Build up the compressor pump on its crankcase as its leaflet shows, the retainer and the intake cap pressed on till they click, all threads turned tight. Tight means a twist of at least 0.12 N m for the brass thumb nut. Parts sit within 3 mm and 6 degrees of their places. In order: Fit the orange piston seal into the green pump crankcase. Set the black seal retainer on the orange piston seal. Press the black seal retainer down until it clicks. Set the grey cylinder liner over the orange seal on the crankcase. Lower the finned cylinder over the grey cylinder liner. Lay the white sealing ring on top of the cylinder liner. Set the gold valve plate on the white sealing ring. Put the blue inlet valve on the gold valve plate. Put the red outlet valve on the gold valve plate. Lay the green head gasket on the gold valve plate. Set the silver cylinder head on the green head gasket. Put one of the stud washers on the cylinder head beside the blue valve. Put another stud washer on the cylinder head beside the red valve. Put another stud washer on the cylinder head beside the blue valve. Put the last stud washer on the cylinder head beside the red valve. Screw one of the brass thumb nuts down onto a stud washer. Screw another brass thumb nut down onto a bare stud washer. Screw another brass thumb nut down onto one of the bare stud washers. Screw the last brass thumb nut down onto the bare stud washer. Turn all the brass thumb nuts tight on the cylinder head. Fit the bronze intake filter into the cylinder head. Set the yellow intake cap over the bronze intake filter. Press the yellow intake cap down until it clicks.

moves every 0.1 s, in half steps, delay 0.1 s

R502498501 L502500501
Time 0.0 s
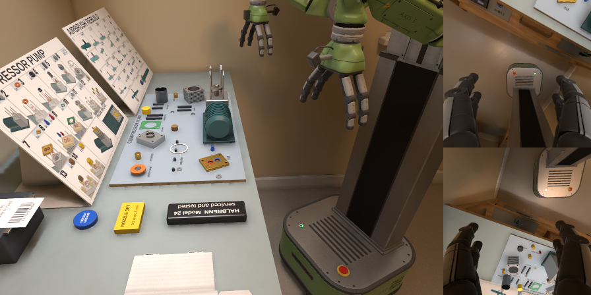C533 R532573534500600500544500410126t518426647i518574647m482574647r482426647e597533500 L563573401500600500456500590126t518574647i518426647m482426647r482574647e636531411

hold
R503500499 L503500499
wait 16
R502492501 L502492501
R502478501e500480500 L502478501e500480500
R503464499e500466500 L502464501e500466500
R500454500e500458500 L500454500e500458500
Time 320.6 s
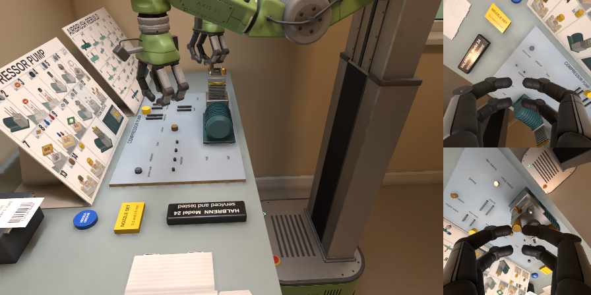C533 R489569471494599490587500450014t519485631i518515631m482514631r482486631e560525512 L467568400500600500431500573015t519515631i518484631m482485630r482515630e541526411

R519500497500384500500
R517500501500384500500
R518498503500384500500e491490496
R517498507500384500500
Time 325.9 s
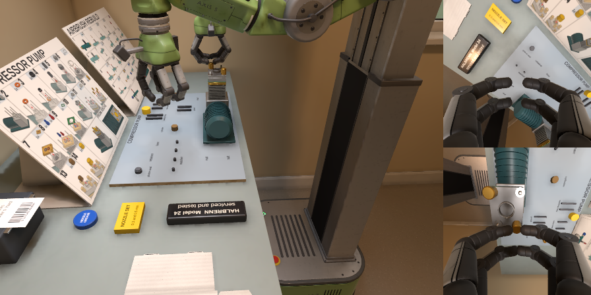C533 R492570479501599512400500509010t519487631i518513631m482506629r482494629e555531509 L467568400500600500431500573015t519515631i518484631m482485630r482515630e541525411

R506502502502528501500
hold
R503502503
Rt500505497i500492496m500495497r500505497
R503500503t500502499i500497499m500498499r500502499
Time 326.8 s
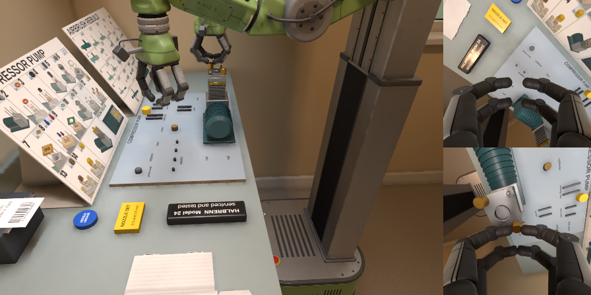C533 R493570480502599512402500519012t519485631i518513631m482507630r482493630e555530509 L467568400500600500431500573015t519515631i518484631m482485630r482515630e541525411

R489498500500410500500t500500499i500501500r500494501
R486498496500388500500t500501500m500506501r500494501
R485500494500384500500t500501500
R488498493500386500500
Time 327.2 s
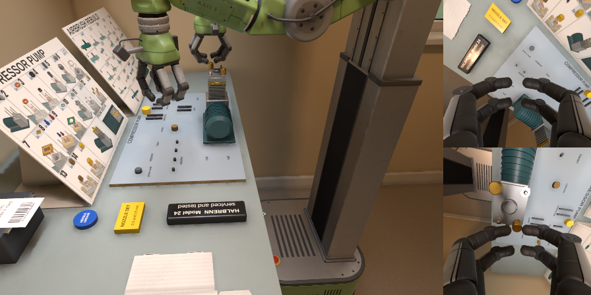C533 R490570479495599511410500457014t519485631i518515631m482514630r482487630e557530510 L467568400500600500431500573015t519515631i518484631m482485630r482515630e541525411

R491498490500386500500
R494498489500386500500
R495500485499386502500
R500500485500386500500
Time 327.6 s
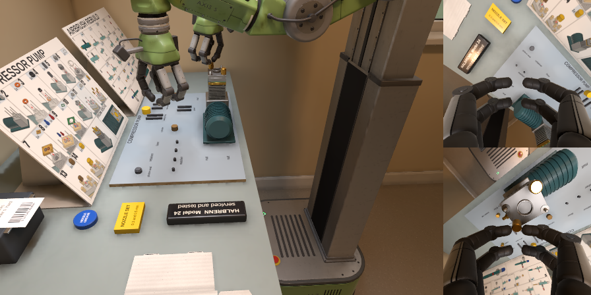C533 R487569477489599504471500404014t519485631i518515631m482514630r482485630e559530511 L467568400500600500431500573015t519515631i518484631m482485630r482515630e541525411

R502498484500384500500
R506500485500384500500
R508498486499386502500
R513500490500386500500
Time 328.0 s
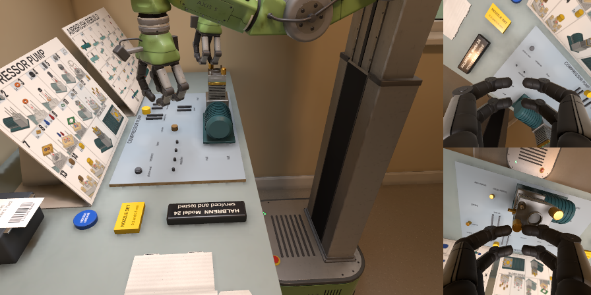C533 R488570473490599494551500414014t519485631i518515631m482514630r482485630e560528512 L467568400500600500431500573015t519515631i518484631m482485630r482515630e541525411

R515498491500386500500
R518500494500384500500
R517498496500384500500
R518498499500386500500
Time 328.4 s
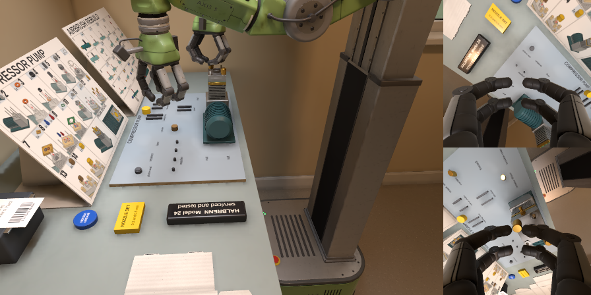C533 R491570471497599488598500480014t519485631i518515631m482514630r482485630e560523512 L467568400500600500431500573015t519515631i518484631m482485630r482515630e541525411

R519498501500386500500e491488496
R518500508500384500500e489498495
R516500509500384500500e489496495
R512500512500384500500e489490495 Le500500500
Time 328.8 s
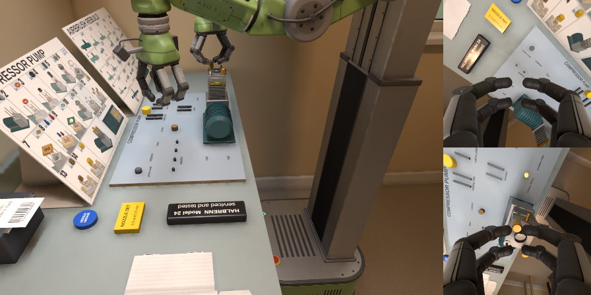C533 R494570472507599490581500558014t519485631i518515631m482515630r482485630e558521511 L467568400500600500431500573015t519515631i518484631m482485630r482515630e541525411

R512498514500384500500e492490494 Le498502499
R508500516500384500500e492494494
R504498517500384500500e493494495 Le498502499
R502500516500384500500e495498496
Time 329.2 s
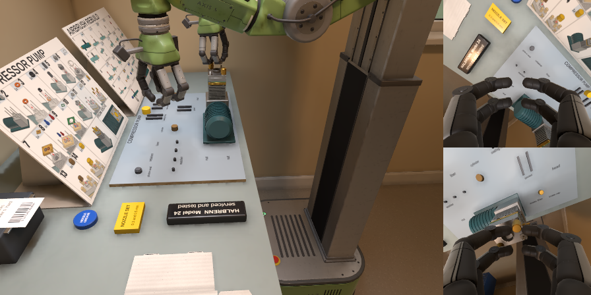C533 R496570475512599499511500599014t519485631i518515631m482515630r482485630e556520510 L467568400500600500431500573015t519515631i518484631m482485630r482515630e541525411

R499500517500384500500
R496504516500384500500e501496498
R493504512500392500500
R495502507500432500500
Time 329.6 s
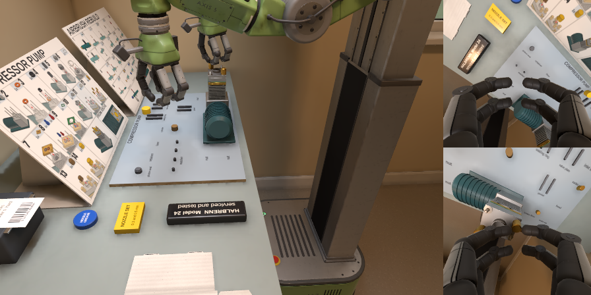C533 R495570478509599508434500575014t519485631i518515631m482515630r482485630e557519510 L467568400500600500431500573015t519515631i518484631m482485630r482515630e541525411

R498498504500474500500
R502500501
hold
Rt500504500i500497500m500497500r500503500
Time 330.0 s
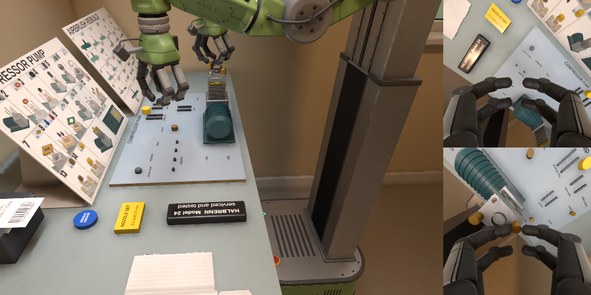C533 R494570479507599510420500560014t519485631i518515631m482515630r482485630e557518510 L467568400500600500431500573015t519515631i518484631m482485630r482515630e541525411

R502498501500502500500t500506500i500495500m500495500r500505500
R504498502500504500500t500503500i500495500
R504500502500508500500t500500499i500500499m500495500r500505500
R502502501500510500500m500495500r500505500
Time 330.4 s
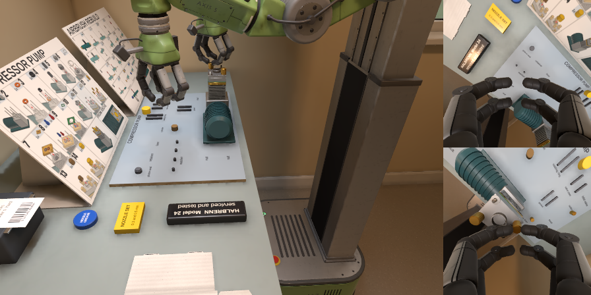C533 R494570479507599509421500562011t519487632i518514632m482510631r482490631e557518510 L467568400500600500431500573015t519515631i518484631m482485630r482515630e541525411

R504502502500516500500m500495500r500505500
R504500500500524500500t500501499i500498499m500499499r500501499
R506500496500540500500t500503499i500495498m500498498r500502498
R507500494500560500500t500504499i500494498m500496497r500504497
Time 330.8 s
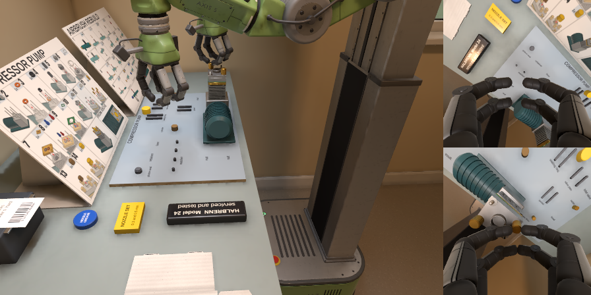C533 R495570478509599508431500572011t519486630i518513630m482507631r482493631e556519510 L467568400500600500431500573015t519515631i518484631m482485630r482515630e541525411

R508500490500586500500t500504498
R507500488500606500500i500494497
R504500484500614500500t500504498e499516502
R502500486500616500500t500505498i500493497m500496498r500504498e503508503
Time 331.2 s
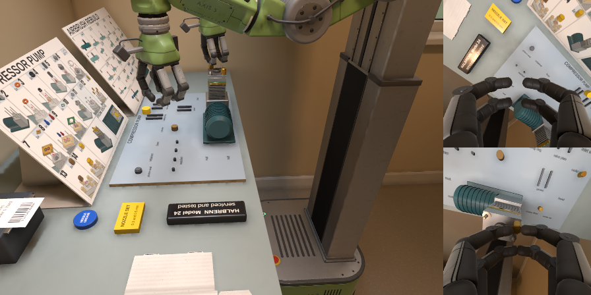C533 R496570476512599501489500599010t519487630i518513631m482506630r482494630e556523510 L467568400500600500431500573015t519515631i518484631m482485630r482515630e541525411

R500500485500618500500i500492496m500495497r500505497e503512503
R497502486500618500500t500505497i500491495m500494496r500506496
R493502486500616500500
R491502490500616500500
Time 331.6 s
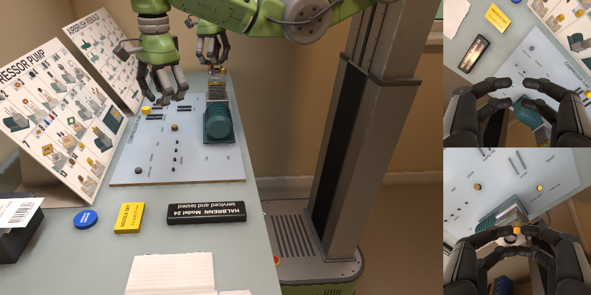C533 R495570472509599492566500575010t518487630i518513631m482506629r482494629e557528510 L467568400500600500431500573015t519515631i518484631m482485630r482515630e541526411

R488502493500618500500
R487502495498618499500
R486500498500616500500
R485500500500616500500
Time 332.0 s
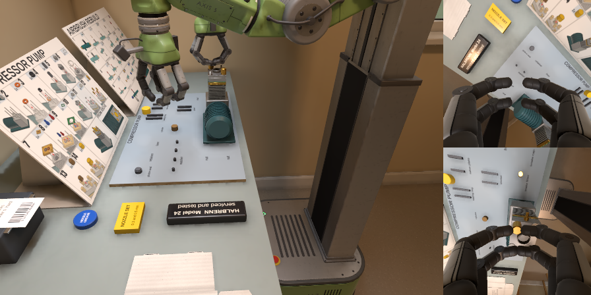C533 R492570471500599488600500500010t518487630i518513630m482506629r482494629e557535510 L467568400500600500431500573015t519515631i518484631m482485630r482515630e541526411

R485502505500618500500
R486500507500618500500
R489500511500616500500
R490502513499616502500e501508498
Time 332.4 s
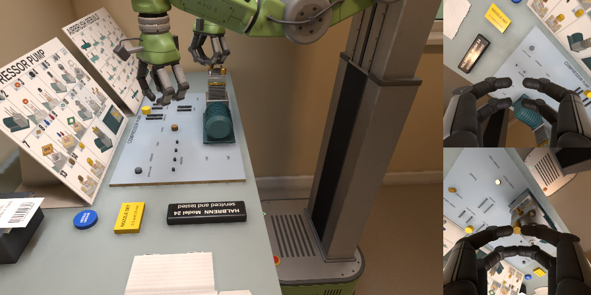C533 R489570472491599492567500425010t518487630i518513630m482506629r482494629e556540510 L468568400500600500431500573015t519515631i518484631m482485630r482515630e541526411

R494502515499618502500e503498499
R499502519500618500500e499494497
R503502519500618500500
R506502518500618500500
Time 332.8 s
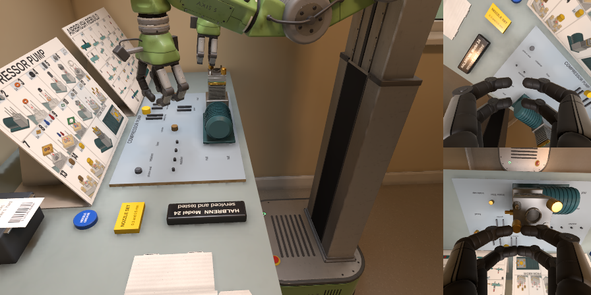C533 R487570476488599501489500401010t518487630i518513630m482506629r482494629e556539509 L467568400500600500431500573015t519515631i518484631m482485630r482515630e541525411

R511502515500616500500
R512502514500616500500
R515502511502618501500
R518502510500618500500
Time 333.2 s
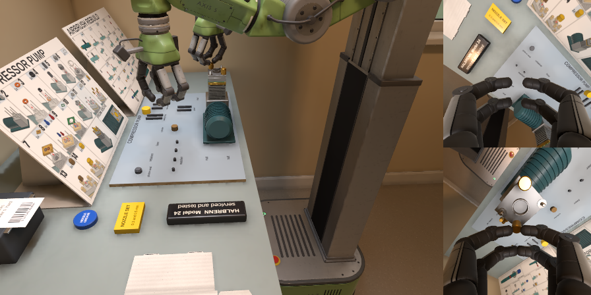C533 R489570479493599509419500442010t518486630i518513630m482506629r482494629e555537509 L467568400500600500431500573015t519515631i518484631m482485630r482515630e541525411

R520502504500618500500
R518502503500610500500
R513502501502570501500
R506502502500528500500
